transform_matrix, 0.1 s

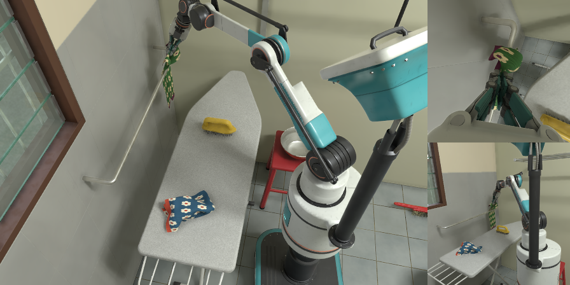R 690 -624 1159, 43 -5 -90, -89 13 -43, 3. Camera 346 804 2213, 7 -64 -77, -100 -8 -3
matrix: -0.139 -0.894 0.425 0.690 -0.990 0.128 -0.053 -0.624 -0.007 -0.428 -0.904 1.159; gripper: 0.003

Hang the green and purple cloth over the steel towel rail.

matrix: -0.139 -0.897 0.420 0.685 -0.990 0.127 -0.055 -0.624 -0.004 -0.423 -0.906 1.151; gripper: 0.004
